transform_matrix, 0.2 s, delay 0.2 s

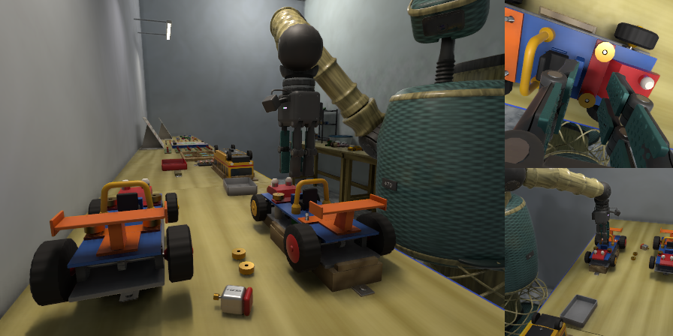R 553 153 150, 1 0 -100, 14 -99 0, 33. Camera 758 681 246, -21 -96 -18, -98 21 0
matrix: 0.991 0.136 0.008 0.553 0.136 -0.991 0.003 0.153 0.009 -0.002 -1.000 0.150; gripper: 0.033

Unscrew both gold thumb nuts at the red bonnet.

matrix: 0.954 -0.299 0.004 0.496 -0.299 -0.954 -0.004 0.147 0.005 0.002 -1.000 0.130
